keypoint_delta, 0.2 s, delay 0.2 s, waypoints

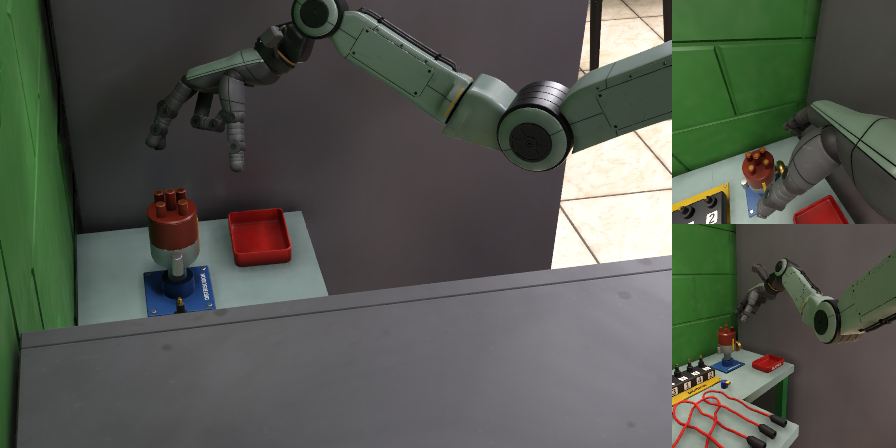R -194 809 1388, -27 83 -49, -88 0 48, 115, tips 19 -13 147, 30 125 149, 8 126 150, -13 47 83. Camera 1031, 0 56 83, 100 -1 0

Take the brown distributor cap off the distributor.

R490530480483500509517500491t500513501i500485501m500488500r500501496
